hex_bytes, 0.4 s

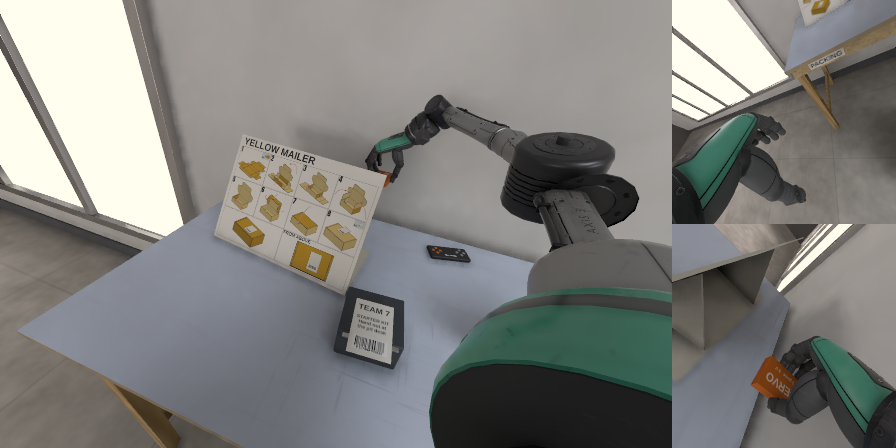R 170 276 685, 6 99 15, -91 0 41, 43, tips 15 16 124, 22 74 126, 4 74 125, -13 72 121, -27 68 109. L -498 345 -238, -2 100 8, 17 8 -98, 83, tips 14 2 124, 21 -96 125, 4 -96 125, -12 -96 121, -28 -97 106. Base. Head -40 26. Camera 1258, 7 56 83, 99 -12 0

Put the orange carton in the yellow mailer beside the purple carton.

7FD7FF804800800800B6780080080080080080080080080080080080080080080080080080080080080021E8008008008008008008008008008008008008008008007DA8C27B5800800
